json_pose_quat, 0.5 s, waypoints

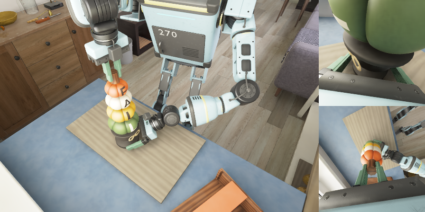R 578 -61 362, 0 0 -100, -91 41 0, 23. L 574 -57 29, 51 -75 -42, -83 -55 -1, 110. Base. Camera 999 264 759, -64 -26 -73, -37 93 -1
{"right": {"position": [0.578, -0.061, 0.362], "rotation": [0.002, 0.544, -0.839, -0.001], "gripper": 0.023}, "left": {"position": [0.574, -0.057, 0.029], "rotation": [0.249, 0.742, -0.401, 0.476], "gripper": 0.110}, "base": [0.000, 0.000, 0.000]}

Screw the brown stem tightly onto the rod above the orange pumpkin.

{"right": {"position": [0.578, -0.062, 0.361], "rotation": [0.002, 0.460, -0.888, -0.001], "gripper": 0.013}, "left": {"position": [0.574, -0.057, 0.028], "rotation": [0.251, 0.741, -0.400, 0.478], "gripper": 0.090}}
